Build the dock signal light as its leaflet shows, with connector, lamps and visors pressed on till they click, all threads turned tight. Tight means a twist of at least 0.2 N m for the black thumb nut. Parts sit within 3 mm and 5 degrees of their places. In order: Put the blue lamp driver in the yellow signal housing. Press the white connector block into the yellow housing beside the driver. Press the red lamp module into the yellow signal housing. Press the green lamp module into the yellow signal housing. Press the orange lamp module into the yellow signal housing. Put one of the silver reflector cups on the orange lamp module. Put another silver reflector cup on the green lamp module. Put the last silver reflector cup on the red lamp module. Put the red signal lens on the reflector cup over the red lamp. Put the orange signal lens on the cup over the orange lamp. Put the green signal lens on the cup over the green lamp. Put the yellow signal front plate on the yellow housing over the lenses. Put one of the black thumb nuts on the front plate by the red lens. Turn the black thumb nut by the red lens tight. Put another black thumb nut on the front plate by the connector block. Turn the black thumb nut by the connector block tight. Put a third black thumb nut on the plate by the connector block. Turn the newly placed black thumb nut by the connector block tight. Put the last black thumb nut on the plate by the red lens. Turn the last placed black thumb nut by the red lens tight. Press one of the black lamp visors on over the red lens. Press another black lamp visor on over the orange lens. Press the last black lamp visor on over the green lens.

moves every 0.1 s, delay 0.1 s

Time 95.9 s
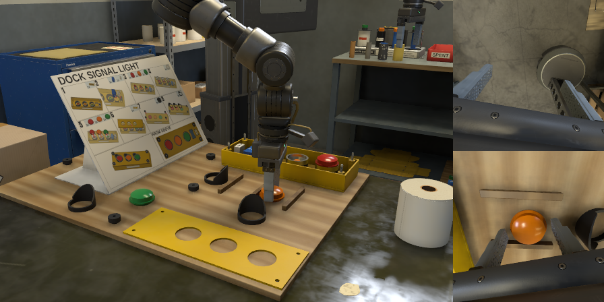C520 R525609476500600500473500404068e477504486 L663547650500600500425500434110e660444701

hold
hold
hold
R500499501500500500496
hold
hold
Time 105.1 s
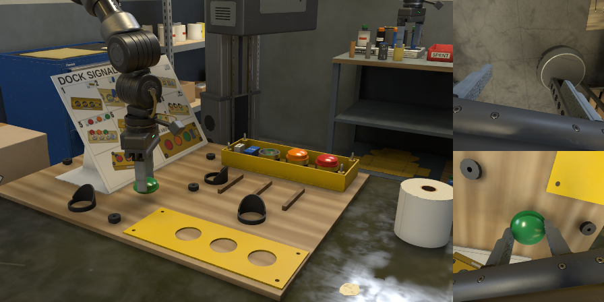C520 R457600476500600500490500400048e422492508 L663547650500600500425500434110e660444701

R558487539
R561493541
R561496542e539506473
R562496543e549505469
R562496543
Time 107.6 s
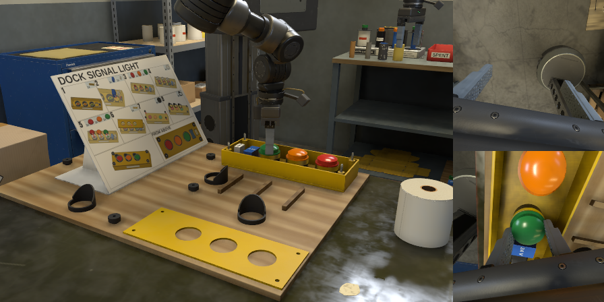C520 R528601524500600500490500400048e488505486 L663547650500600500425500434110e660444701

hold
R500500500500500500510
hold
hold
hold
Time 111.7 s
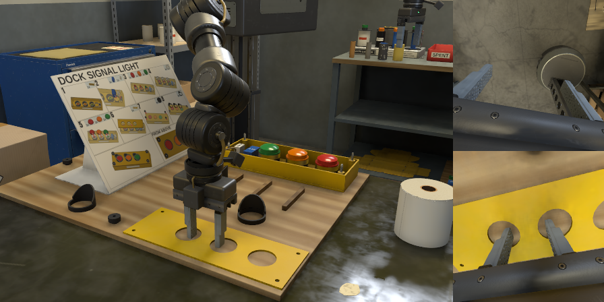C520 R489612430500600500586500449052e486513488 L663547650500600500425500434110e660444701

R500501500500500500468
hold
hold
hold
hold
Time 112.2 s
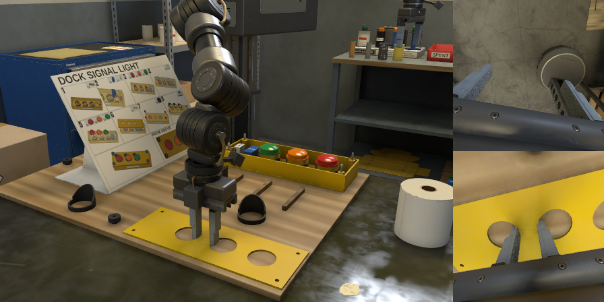C520 R489612430500600500586500448027e486513488 L663547650500600500425500434110e660444701

hold
hold
R500501499500500500490
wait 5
R500486502
R502472506
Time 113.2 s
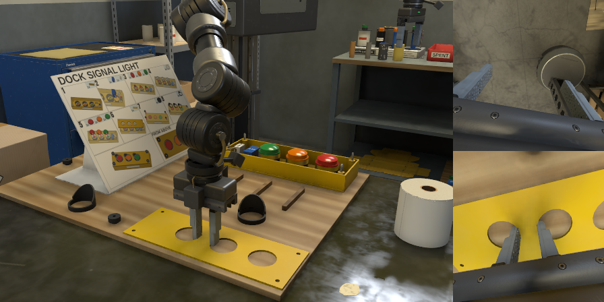C520 R489612430500600500586500449027e485512487 L663547650500600500425500434110e660444701

R510460519
R519459536
R527465550
R531475558
R533486563
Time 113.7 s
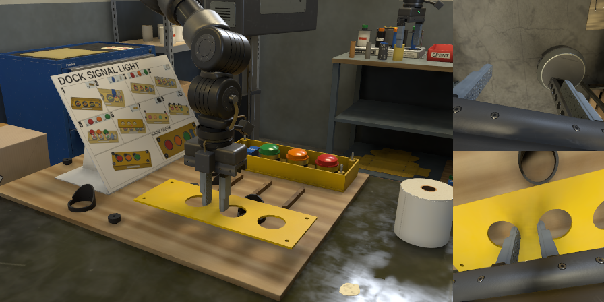C520 R497596444500600499586500448027e464495487 L663547650500600500425500434110e660444701

R535492566
R536494568
R536495568
R536495569
R535496569e527500494
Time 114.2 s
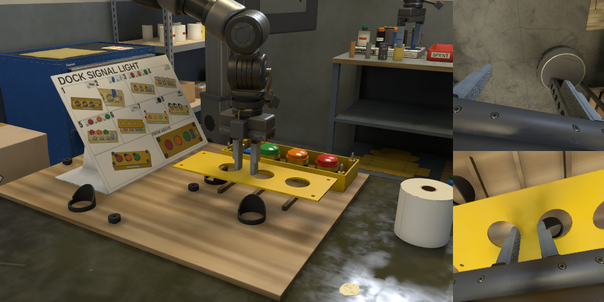C520 R514593475500600499586500448027e463495487 L663547650500600500425500434110e660444701

R536495568
R535495567
R535495567
R533496563
R528496553e553502500
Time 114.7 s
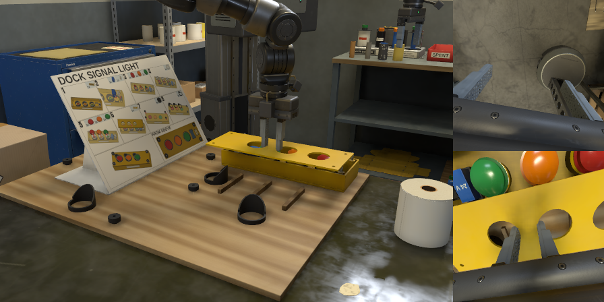C520 R530591507500600500586500448027e483497484 L663547650500600500425500434110e660444701

R520497539e542498501
R511497521e525497502
Re510499501
hold
hold
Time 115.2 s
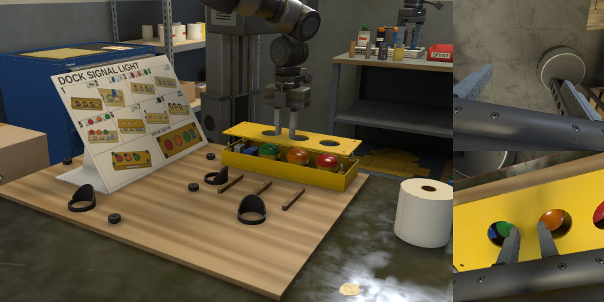C520 R538590520500600500586500449027e495497485 L663548650500600500425500434110e660444701

hold
hold
R500504498
R498508496
R497512496
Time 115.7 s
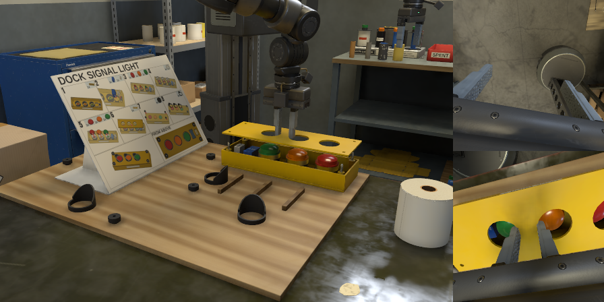C520 R538591520500600500586500449027e495498485 L663547650500600500425500434110e660444701

R498511497
R500511499
R501510500
R500506500
hold
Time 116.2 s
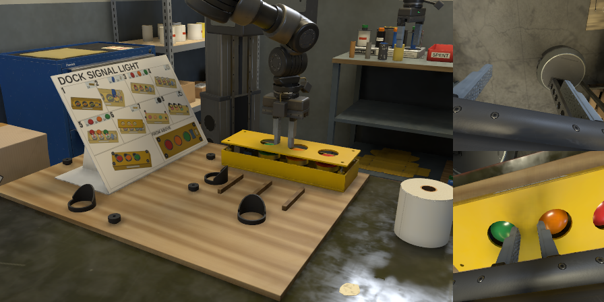C520 R537597519500600500586500448027e494502485 L663547650500600500425500434110e660444701

hold
hold
hold
R500500501500500500510
R500500501500500500504
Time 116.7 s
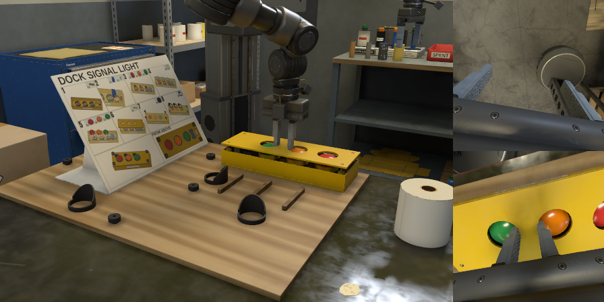C520 R537597519500600500586500449027e494502485 L663547650500600500425500434110e660444701

hold
R500501500
R499502500500500500503
R499500500
hold
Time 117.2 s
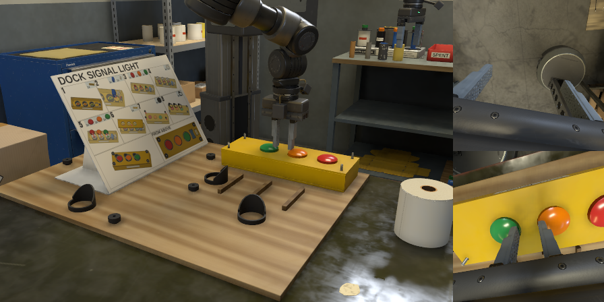C520 R537597519500600500586500449034e494502485 L663547650500600500425500434110e660444701

hold
R495490496500498500500
R488481490500494500500
R472481479500487500500
R458489469500481500500
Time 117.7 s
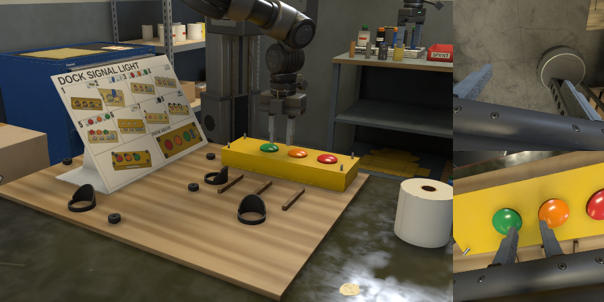C520 R532592515500600500590500456034e487497485 L664548650500600500425500434110e660444701

R447497461500477500500
R443500457500475500500
R441502456500474500500e429489515
R441502456500473500511
R443502456500473500500
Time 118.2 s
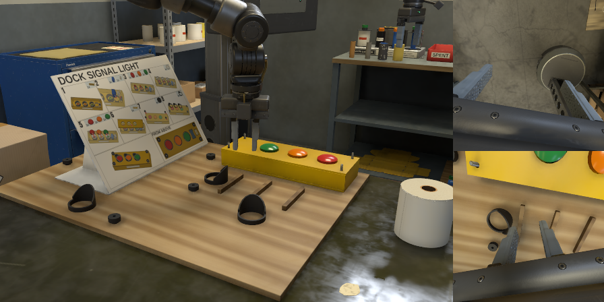C520 R505592495500600500600500495034e453493490 L663547650500600500425500434110e660444701

R442502456500473500500
R441503455500473500500
R441503456499473500500
R442503456499473500500e474496516
R442503456499473500500e481496512
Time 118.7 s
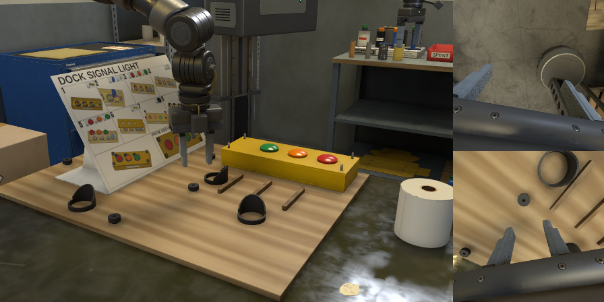C520 R477593475500600501593500538045e432491500 L663547650500600500425500434110e660444701

R442503455499473500500
R442503456500473501500
R444502458500474501500
R447502461500476500500
R458502469499480500500
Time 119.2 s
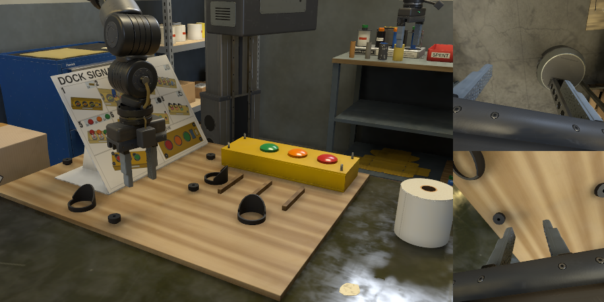C520 R449594454500600501569499573045e430491502 L663547650500600500425500434110e660444701

R471501477499485500500
R485501488
R495500495
hold
hold
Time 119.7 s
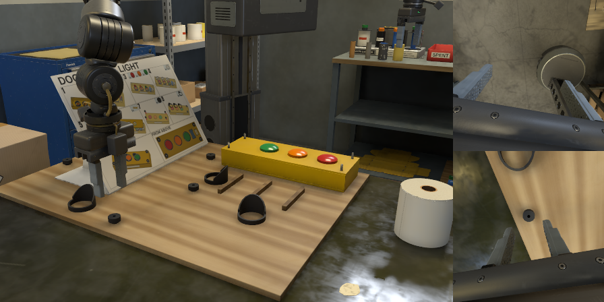C520 R441595448500600500559500581045e433493500 L663547650500600500425500434110e660444701

hold
R501512500
R501524500
R501534500
R501535500
R501530500
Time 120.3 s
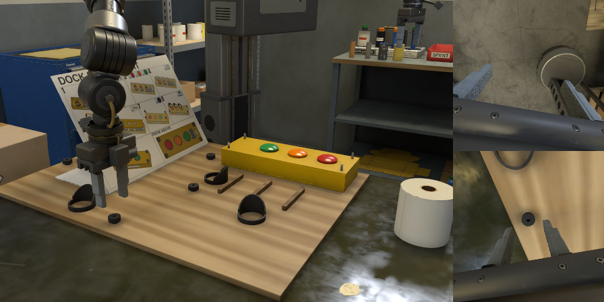C520 R442604448500600500559500581045e438498498 L663547650500600500425500434110e660444701

R500522501
R500511500
hold
hold
R500499500500499500470
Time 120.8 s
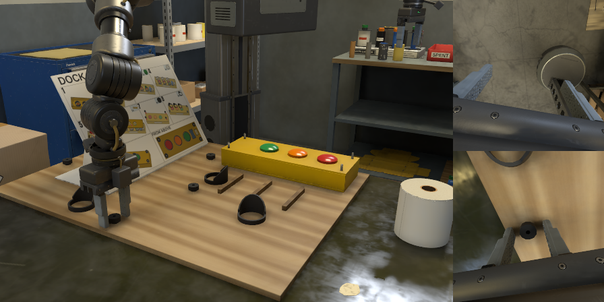C520 R442611448500600500559500581045e440501497 L663547650500600500425500434110e660444701

hold
hold
hold
hold
hold
R506490503500497500500
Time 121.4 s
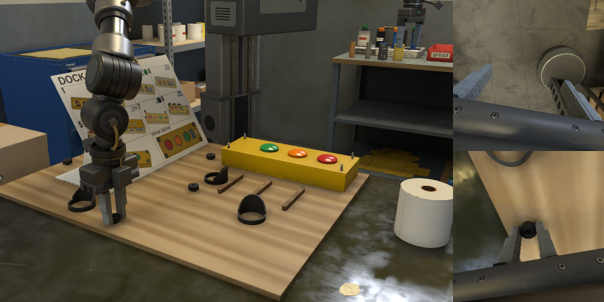C520 R442611448500600500558500581024e440501497 L663547650500600500425500434110e660444701

R515481508500493500500
R532478516500485500500e488480504
R547482524500478500500e493481502
R559486529500472500500
R564488531501470500500
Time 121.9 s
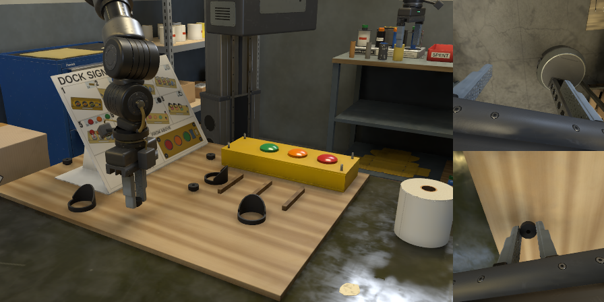C520 R458603456500600500534501594024e436494498 L663547650500600500425500434110e660444701

R565490532501469500500
R565491532501469500500
R567491532500468499500
R567491530500468500500
R569491528501468500500e545495481
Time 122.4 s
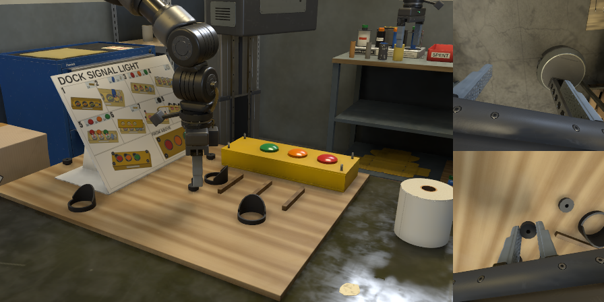C520 R490598471500600499482500598024e446492493 L663547650500600500425500434110e660444701

R570491524501468500500
R571491520501468500500
R572491518500468500500
R572491515500468500500
R572491513500468499500
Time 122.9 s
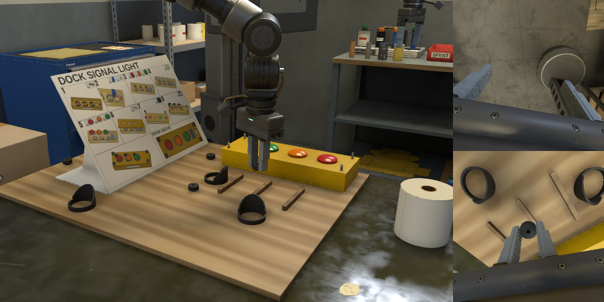C520 R524594480499600500434500575024e474490485 L663547650500600500425500434110e660444701

R573491512501468499500
R571491511500469500500e570493503
R571490511500470500500e570491508
R564491510500472500500e563492512
R550494508500478499500e547494510
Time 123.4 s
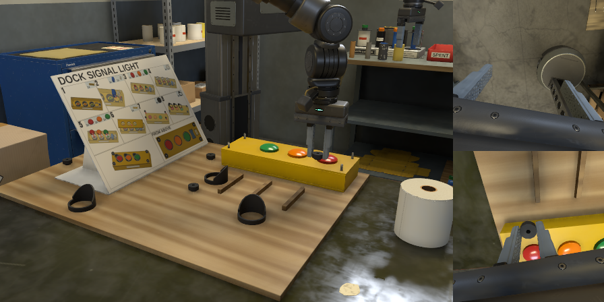C520 R558590486499600500406499533024e507487486 L663548650500600500425500434110e660444701

R535495506500484499500e532497509
R517498503500492499500
hold
R500500499
hold
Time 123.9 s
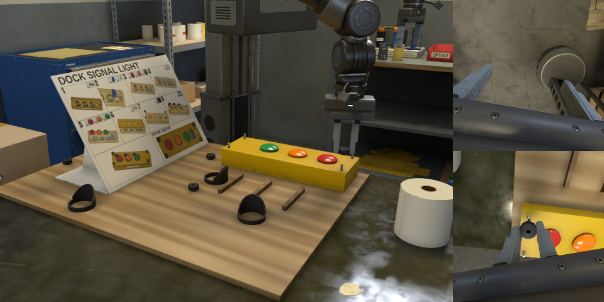C520 R567589487500600500402500519024e516486489 L663547650500600500425500434110e660444701

hold
hold
R499505501
R499509501
R499512501
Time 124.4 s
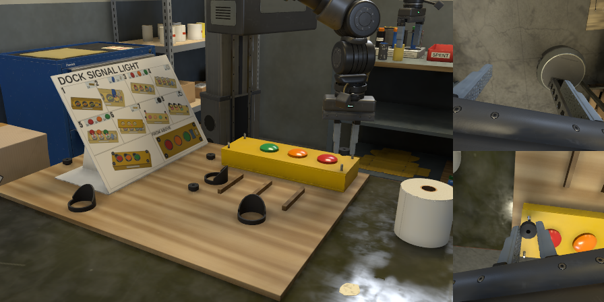C520 R567590487500600500402500519024e516487489 L663547650500600500425500434110e660444701

R500512501
R500513501
R500513500
R500513500
R500513500
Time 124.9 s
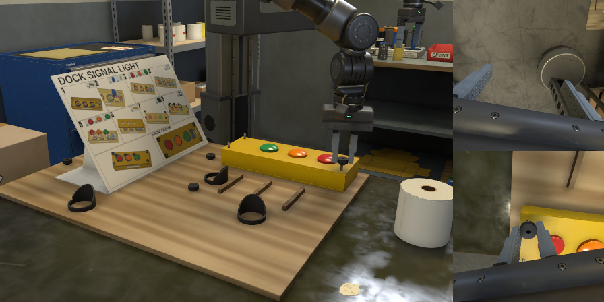C520 R568595488500600500402500519024e517491489 L663547650500600500425500434110e660444701

R500514500
hold
R499513499
hold
hold
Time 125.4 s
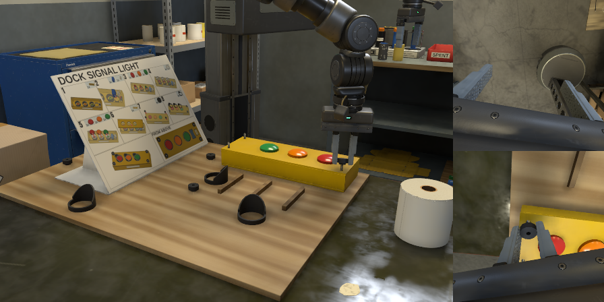C520 R568596488500600500402500519024e517492490 L663548651500600500425500434110e660444701

R499502498
R499495498
R500487498
R500481499
R500485501
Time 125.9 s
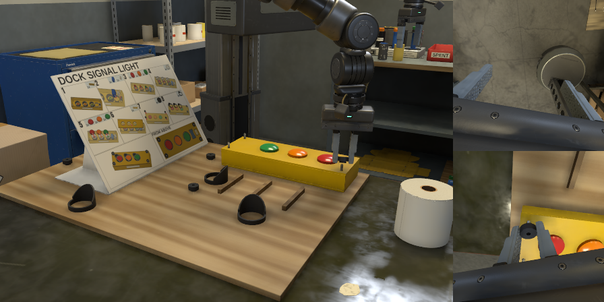C520 R568593487500600500402500519024e516489489 L663547650500600500425500434110e660444701

hold
hold
R500500499
hold
R500499500505500499500
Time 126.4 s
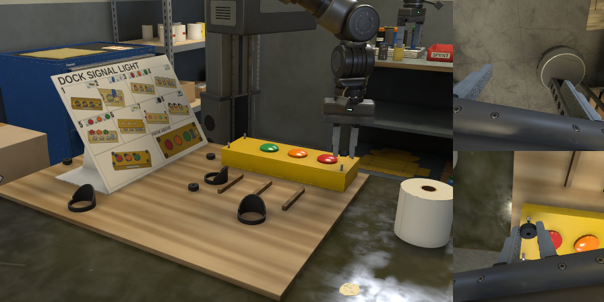C520 R568591487500600501402500519024e516488489 L663547650500600500425500434110e660444701

R500499501514500498500
R500500501521500496500
R500501501524500495500
R500504501519500496500
R500508501511500498500
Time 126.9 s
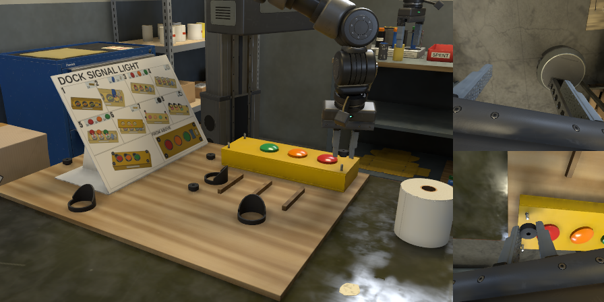C520 R568591488506595530402500519024e514492488 L663547650500600500425500434110e660444701

R500511501
R500513501
R500513500
R500515500
R500513499
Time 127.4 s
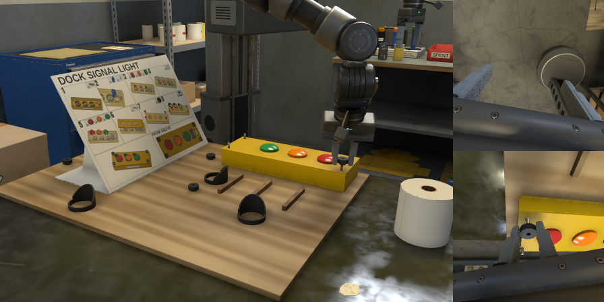C520 R568596488506594533402500519024e516496489 L663547650500600500425500434110e660444701

hold
hold
hold
hold
R499502498
